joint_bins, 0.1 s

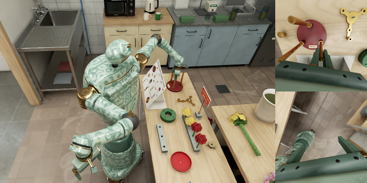R joints 95 -9 67 108 23 145 22, 332 -485 1242, 0 0 -100, 0 -100 0, 110. L joints 67 110 -107 91 116 -56 21, 153 666 957, 1 1 -100, 52 -86 0, 13. Torso joints 441. Base. Camera 736 -646 2118, -45 56 -70, 77 64 2

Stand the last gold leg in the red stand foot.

128 128 128 128 128 128 128 255 128 128 128 128 128 128 127 81 128 128 128 128
